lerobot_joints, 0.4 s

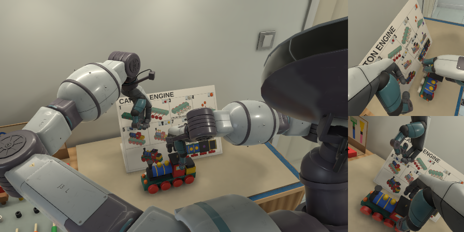R joints 99 29 -79 122 38 -97 84, 642 53 128, 1 2 -100, 100 1 1, 76, tips 22 10 153, 34 106 155, 9 106 155. L joints 113 40 -77 88 92 -94 15, 735 164 206, -53 21 -82, -66 51 55, 13, tips 24 -34 133, 26 -80 135, 8 -54 92. Torso joints 418. Base. Camera -66 326 822, 78 -28 -56, -33 -94 2
{"right_j1.pos": 98.9, "right_j2.pos": 28.6, "right_j3.pos": -78.5, "right_j4.pos": 121.7, "right_j5.pos": 37.8, "right_j6.pos": -97.1, "right_j7.pos": 84.0, "right_grip.pos": 64, "right_thumb_x.pos": 21.6, "right_thumb_y.pos": 9.5, "right_thumb_z.pos": 153.2, "right_index_x.pos": 33.9, "right_index_y.pos": 106.3, "right_index_z.pos": 155.0, "right_middle_x.pos": 9.4, "right_middle_y.pos": 106.0, "right_middle_z.pos": 154.7, "left_j1.pos": 112.9, "left_j2.pos": 39.9, "left_j3.pos": -77.4, "left_j4.pos": 87.9, "left_j5.pos": 91.9, "left_j6.pos": -93.5, "left_j7.pos": 15.3, "left_grip.pos": 11, "left_thumb_x.pos": 24.2, "left_thumb_y.pos": -33.5, "left_thumb_z.pos": 132.6, "left_index_x.pos": 26.0, "left_index_y.pos": -80.1, "left_index_z.pos": 134.7, "left_middle_x.pos": 8.4, "left_middle_y.pos": -54.1, "left_middle_z.pos": 92.3, "t1.pos": 418.3, "forward.pos": 0.0, "left.pos": 0.0, "turn_left.pos": 0.0}

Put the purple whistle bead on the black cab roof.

{"right_j1.pos": 99.6, "right_j2.pos": 28.9, "right_j3.pos": -77.5, "right_j4.pos": 122.2, "right_j5.pos": 39.0, "right_j6.pos": -97.7, "right_j7.pos": 83.4, "right_grip.pos": 64, "right_thumb_x.pos": 21.8, "right_thumb_y.pos": 8.9, "right_thumb_z.pos": 153.2, "right_index_x.pos": 33.9, "right_index_y.pos": 106.6, "right_index_z.pos": 155.0, "right_middle_x.pos": 9.3, "right_middle_y.pos": 105.7, "right_middle_z.pos": 154.7, "left_j1.pos": 113.2, "left_j2.pos": 41.5, "left_j3.pos": -76.8, "left_j4.pos": 90.4, "left_j5.pos": 91.0, "left_j6.pos": -92.6, "left_j7.pos": 16.7, "left_grip.pos": 10, "left_thumb_x.pos": 24.2, "left_thumb_y.pos": -34.5, "left_thumb_z.pos": 132.5, "left_index_x.pos": 25.8, "left_index_y.pos": -80.3, "left_index_z.pos": 135.0, "left_middle_x.pos": 8.9, "left_middle_y.pos": -54.1, "left_middle_z.pos": 92.7, "t1.pos": 418.4, "forward.pos": 0.0, "left.pos": 0.0, "turn_left.pos": 0.0}
